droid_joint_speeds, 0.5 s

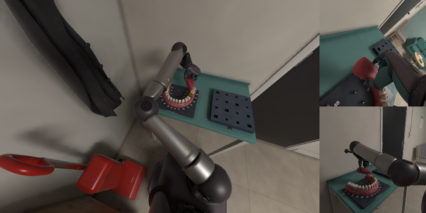R joints -65 74 -96 69 45 83 61, 601 170 917, 0 0 -100, 37 -93 0, 32, tips 15 15 124, 16 79 125, 6 45 63, -10 41 57, -22 41 52. Torso joints 543. Base. Camera 9 180 1416, 52 19 -83, 34 -94 0

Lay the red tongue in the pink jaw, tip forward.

[-0.07, 0.12, 0.01, -0.12, 0.04, 0.42, 0.63, 0.82, 0.000, 0.000, 0.000, 0.000, 0.000, 0.000, 0.000, 0.000, 0.000, 0.000, 0.000, 0.000, -0.001, 0.003, -0.003, 0.000, 0.000, 0.000, 0.000]
